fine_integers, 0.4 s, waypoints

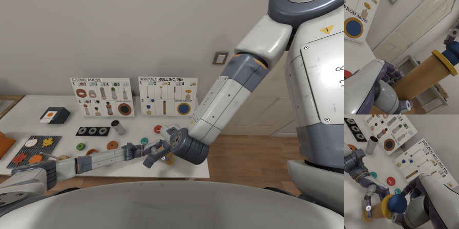R 307 15 298, -1 -1 -100, 90 44 -2, 23, tips 18 20 124, 14 72 124, 7 45 63, -11 43 56, -22 42 51. L 307 12 158, -51 -86 -4, -86 51 -2, 39, tips 14 -16 125, 21 -70 126, 5 -70 125, -11 -71 121, -28 -68 109. Base. Head 0 54. Camera 122 0 766, 58 0 -81, 0 -100 0
30694,1545,29759,-16547,-26621,242,2330,1822,1988,12416,1421,7157,12447,652,4480,6252,-1057,4305,5607,-2217,4219,5087,30741,1243,15751,8148,-14601,8137,3929,1438,-1570,12458,2060,-6966,12563,472,-7034,12459,-1104,-7102,12124,-2809,-6849,10887,0,0,0,-15,9491

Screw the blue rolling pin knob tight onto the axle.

30795,1541,29759,-16520,-26656,261,784,1881,5196,11414,1900,4277,11491,652,4483,6244,-1078,4330,5603,-2176,4224,5083,30744,1241,15751,8170,-14588,8140,2455,1267,-4875,11624,2046,-5564,12192,491,-6326,12245,-1204,-6798,12123,-2778,-6519,10846,5,-10,0,-21,9489
